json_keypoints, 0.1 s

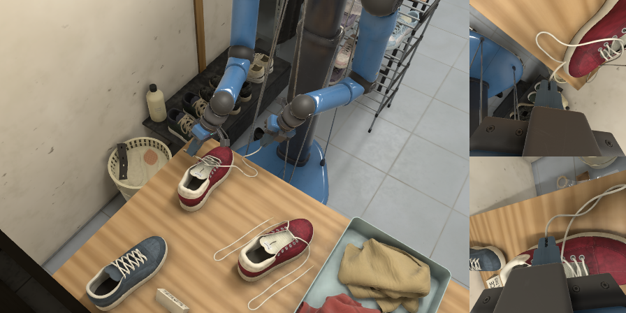R 529 -141 916, 42 -28 -86, -89 3 -45, 3. L 359 47 921, 20 -43 -88, 47 -75 47, 2. Base. Camera 1162 424 2039, -50 -31 -81, -55 84 2
{"right": {"points": [478.4, -107.3, 1019.6, 539.3, -141.6, 921.4, 519.1, -140.9, 911.2]}, "left": {"points": [335.2, 97.7, 1026.6, 363.9, 38.4, 925.7, 353.5, 54.9, 915.5]}, "base": [0.0, 0.0, 0.000]}

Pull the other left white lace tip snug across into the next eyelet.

{"right": {"points": [482.0, -88.9, 1016.3, 537.8, -138.8, 922.0, 519.8, -138.4, 913.2]}, "left": {"points": [335.4, 98.0, 1026.5, 363.6, 39.5, 925.1, 354.2, 54.4, 915.8]}, "base": [0.0, 0.1, 0.000]}
